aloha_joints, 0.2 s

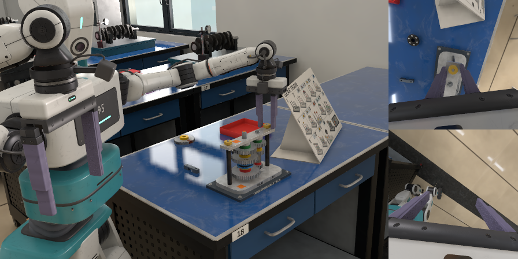R joints -3 121 33 101 -52 108 -153, 333 -384 398, 0 0 -100, 0 -100 0, 128. L joints 74 69 -55 72 -102 107 80, 462 547 186, 0 0 -100, 99 -16 0, 36. Torso joints 357. Base. Camera 769 -944 731, -34 88 -34, 94 34 -6
[1.297, 1.205, -0.957, 1.255, -1.780, 1.874, 1.398, 0.28, -0.052, 2.120, 0.571, 1.760, -0.901, 1.887, -2.662, 1.00, 0.357, 0.000, 0.000, 0.000]

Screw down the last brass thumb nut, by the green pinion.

[1.280, 1.201, -0.931, 1.257, -1.792, 1.881, 1.903, 0.28, -0.052, 2.120, 0.571, 1.760, -0.901, 1.887, -2.662, 1.00, 0.357, 0.000, 0.000, 0.000]
